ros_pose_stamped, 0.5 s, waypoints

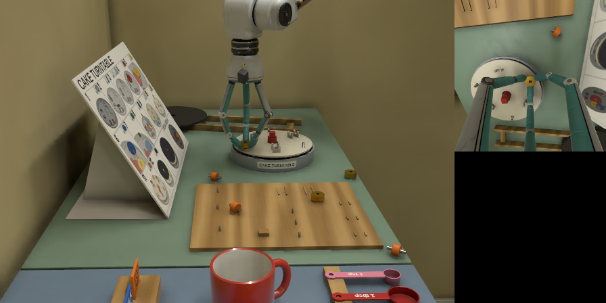R 433 -492 55, -1 0 -100, 54 -84 0, 20, tips 0 -16 199, 14 8 199, -14 8 199. Base. Camera 910 558 459, -36 -87 -35, -92 38 -1
pose: {position: {x: 0.4331, y: -0.4922, z: 0.0547}, orientation: {x: -0.959, y: -0.282, z: 0.002, w: 0.002}}
gripper: {position: 0.0199}
thumb: {thumb_x: 0.0000, thumb_y: -0.0161, thumb_z: 0.1991}
index: {index_x: 0.0143, index_y: 0.0082, index_z: 0.1990}
middle: {middle_x: -0.0143, middle_y: 0.0082, middle_z: 0.1994}
base: {forward: 0.0000, left: 0.0000, turn_left: 0.000}

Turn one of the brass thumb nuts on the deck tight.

pose: {position: {x: 0.4336, y: -0.4918, z: 0.0554}, orientation: {x: -0.937, y: 0.350, z: 0.002, w: 0.004}}
gripper: {position: 0.0044}
thumb: {thumb_x: 0.0000, thumb_y: -0.0052, thumb_z: 0.1959}
index: {index_x: 0.0024, index_y: 0.0022, index_z: 0.1948}
middle: {middle_x: -0.0017, middle_y: -0.0010, middle_z: 0.1943}
base: {forward: 0.0000, left: 0.0003, turn_left: 0.000}
